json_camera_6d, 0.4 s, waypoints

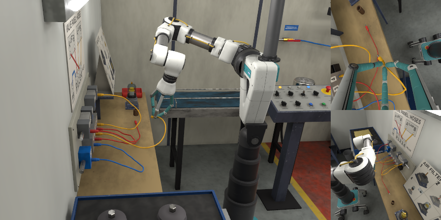R -40 29 1449, -27 78 57, 67 58 -47, 8, tips 0 -18 199, 7 1 197, -6 0 197. Base. Camera 1656, 4 -91 -41
{"arm": {"position": [-0.040, 0.029, 1.449], "rotation": [0.693, -0.250, 0.677, 0.667, 0.579, -0.469], "gripper": 0.008, "thumb": [0.000, -0.018, 0.199], "index": [0.007, 0.001, 0.197], "middle": [-0.006, 0.000, 0.197]}, "base": [0.000, 0.000, 0.000]}

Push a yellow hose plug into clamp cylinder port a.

{"arm": {"position": [-0.090, -0.001, 1.421], "rotation": [0.437, -0.331, 0.836, 0.778, 0.607, -0.166], "gripper": 0.000, "thumb": [0.000, -0.018, 0.199], "index": [-0.002, -0.001, 0.194], "middle": [0.003, -0.002, 0.194]}, "base": [0.000, 0.000, 0.000]}
